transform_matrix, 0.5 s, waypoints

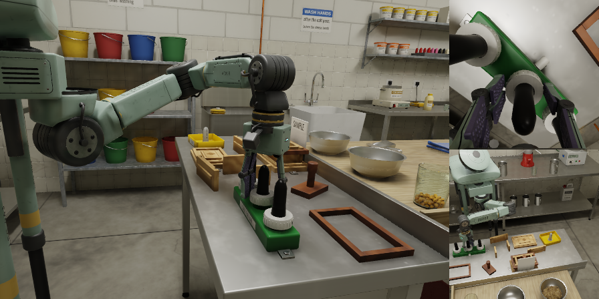R 597 -219 947, 0 0 -100, 57 -82 0, 57. Base. Camera 278 -715 1193, 40 88 -26, 91 -40 4
matrix: 0.825 0.565 0.002 0.597 0.565 -0.825 -0.003 -0.219 0.000 0.003 -1.000 0.947; gripper: 0.057
base: 0.000 0.000 0.000

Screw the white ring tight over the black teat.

matrix: 0.804 0.595 -0.005 0.597 0.595 -0.804 -0.002 -0.219 -0.005 -0.001 -1.000 0.947; gripper: 0.043
